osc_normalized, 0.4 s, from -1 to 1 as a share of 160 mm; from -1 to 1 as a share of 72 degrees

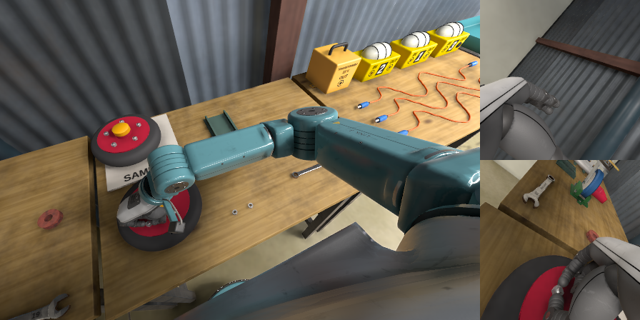R 373 99 51, 0 -1 -100, 31 95 -1, 4, tips 17 34 106, 18 62 107, 7 43 69. L 434 438 631, 100 -9 2, -8 -96 -26, 96, tips 15 12 123, 21 -106 124, 4 -106 125. Base. Head -25 54. Camera 134 -31 534, 53 -25 -81, -42 -91 0

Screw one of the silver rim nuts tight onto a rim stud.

[0.000, 0.011, 0.003, 0.003, -0.001, 0.285, 1.00, 0.001, 0.009, -0.001, 0.000, -0.002, -0.001, 0.000, 0.000, 0.027, 0.000, 0.000, 0.000, 0.000, 0.000, 0.000, -1.00, 0.000, 0.000, 0.000, 0.000, 0.000, 0.000, 0.000, 0.000, 0.000, 0.000, 0.000, 0.000, 0.000, 0.000]
